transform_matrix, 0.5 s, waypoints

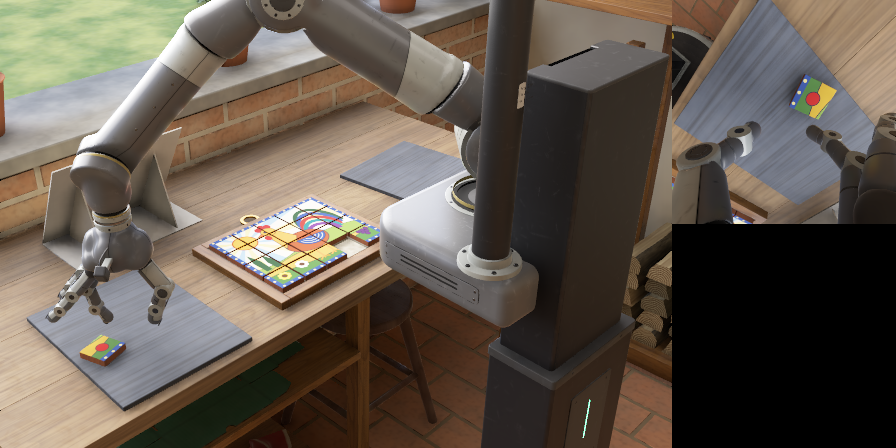R 464 453 71, -1 -1 -100, 74 68 -1, 61, tips 0 -44 176, 30 122 159, 0 41 178, -30 125 157. Base. Camera -649 971 906, 65 -58 -49, -67 -74 -2
matrix: -0.675 0.738 -0.007 0.464 0.738 0.675 -0.006 0.453 0.000 -0.009 -1.000 0.071; gripper: 0.061; thumb: 0.000 -0.044 0.176; index: 0.030 0.122 0.159; middle: 0.000 0.041 0.178; ring: -0.030 0.125 0.157
base: 0.000 0.000 0.000

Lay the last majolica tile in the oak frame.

matrix: -0.360 0.933 0.001 0.471 0.933 0.360 -0.001 0.509 -0.001 0.001 -1.000 0.060; gripper: 0.062; index: 0.030 0.125 0.156; ring: -0.030 0.124 0.157
